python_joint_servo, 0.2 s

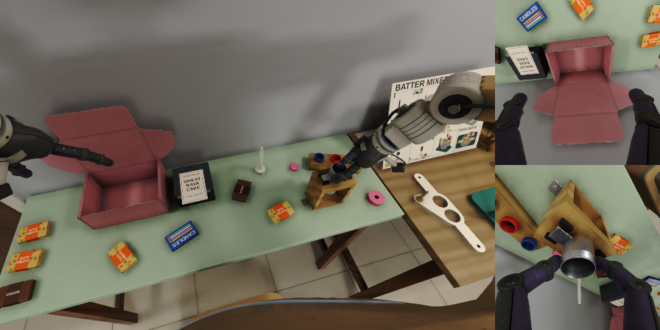R joints 92 68 -117 105 -43 -2 -9, 394 -370 162, 26 27 -93, -69 73 2, 36, tips 0 -26 145, 0 27 146. L joints 118 38 -110 115 -72 0 72, 437 249 333, 34 -3 -94, 8 100 0, 126, tips 0 75 146, 0 -74 147. Torso joints 649. Base. Camera 89 -20 691, 59 -16 -80, -26 -97 0
right.servo_j([1.598, 1.187, -2.040, 1.828, -0.756, -0.027, -0.162])
right.gripper.move(0.036)
right.move_thumb(0.000, -0.026, 0.145)
right.move_index(0.000, 0.027, 0.146)
left.servo_j([2.066, 0.655, -1.924, 2.014, -1.256, -0.001, 1.263])
left.gripper.move(0.126)
left.move_thumb(0.000, 0.075, 0.146)
left.move_index(0.000, -0.074, 0.147)
torso.move(0.649)
base.move(0.000, 0.000, 0.000)

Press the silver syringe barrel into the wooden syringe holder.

right.servo_j([1.585, 1.174, -2.039, 1.810, -0.745, -0.026, -0.163])
right.gripper.move(0.021)
right.move_thumb(0.000, 0.008, 0.129)
right.move_index(0.000, -0.022, 0.118)
left.servo_j([2.065, 0.654, -1.925, 2.011, -1.256, -0.001, 1.261])
